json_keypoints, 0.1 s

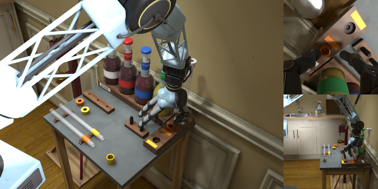R 710 -232 86, -1 4 -100, -50 86 4, 42, tips 0 -34 175, 30 114 166, 0 31 178, -30 113 166. Camera -108 -548 935, 68 37 -63, 49 -87 1
{"arm": {"points": [710.9, -236.5, 206.3, 725.3, -259.1, 85.3, 693.9, -205.3, 87.5], "thumb": [0.0, -34.4, 175.4], "index": [30.3, 113.9, 165.9], "middle": [0.0, 31.2, 177.5], "ring": [-30.3, 112.6, 166.3]}}

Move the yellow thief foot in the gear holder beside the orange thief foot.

{"arm": {"points": [664.3, -212.2, 216.1, 678.6, -235.0, 95.0, 646.9, -180.6, 97.4], "thumb": [0.0, -33.9, 175.4], "index": [30.3, 123.9, 157.8], "middle": [0.0, 32.0, 177.5], "ring": [-30.3, 123.6, 158.3]}}
